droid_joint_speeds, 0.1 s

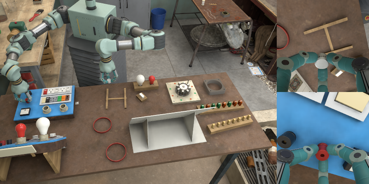R joints 83 21 -79 61 -138 114 160, 629 -169 877, 0 0 -100, 93 37 0, 18, tips 0 -17 147, 14 8 147, -14 9 147. L joints 118 60 -107 123 -109 108 -117, 394 290 1000, 0 0 -100, -80 -60 0, 19, tips 0 16 146, 16 -10 146, -16 -10 146. Torso joints 321. Base. Camera 1208 791 1903, -64 -24 -73, -36 93 1

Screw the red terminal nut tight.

[0.08, -0.02, -0.17, -0.09, 0.21, -0.11, -1.01, 0.85, 0.000, -0.015, 0.002, 0.010, 0.012, 0.002, -0.014, 0.008, 0.002, 0.00, 0.00, 0.00, 0.00, 0.00, 0.00, 0.00, 0.97, 0.000, 0.000, 0.000, 0.000, 0.000, 0.000, 0.000, 0.000, 0.000, 0.000, 0.000, 0.000, 0.00]
